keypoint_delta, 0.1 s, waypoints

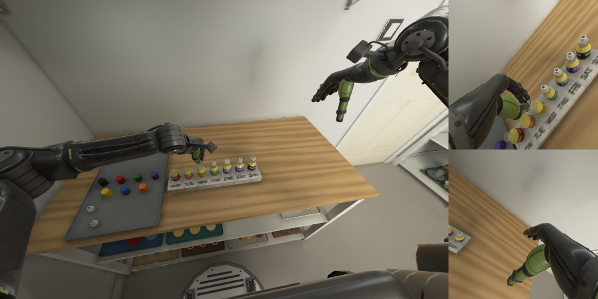R 319 239 419, 0 100 0, -15 0 99, 96, tips 15 -12 123, 21 106 124, 4 106 125, -13 107 122, -28 104 102. L -102 450 388, 0 100 0, -20 0 -98, 4, tips 15 -38 124, 24 -57 125, 6 -57 125, -10 -42 59, -21 -41 53. Base. Camera 1359, 0 71 70, 100 0 0

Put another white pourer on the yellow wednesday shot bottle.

R500500500500500501500500501t500500500 L501519499499501504497501495t501497499i499502499m500501499r500500501l500500500 B500500500
